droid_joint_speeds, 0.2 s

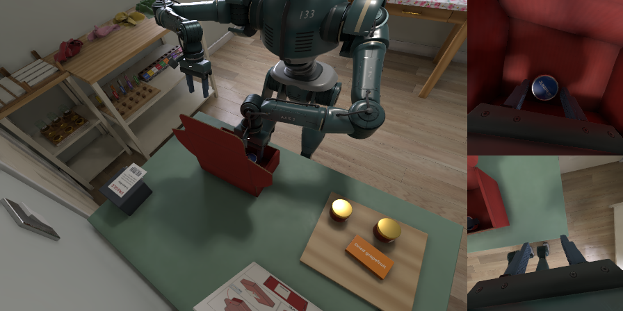R joints 96 66 -86 133 87 -91 66, 371 -238 159, 21 0 -98, 1 -100 0, 60. L joints 70 21 -82 99 61 -90 75, 465 37 27, 20 -1 -98, 0 -100 1, 62. Torso joints 391. Base. Camera 855 338 704, -43 -42 -80, -55 82 -14

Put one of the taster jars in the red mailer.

[0.00, -0.01, 0.00, -0.01, 0.00, 0.00, 0.00, 0.45, 0.30, 0.03, 0.30, 0.21, 0.35, -0.42, 0.04, 0.44, 0.000, 0.000, 0.000, 0.00]
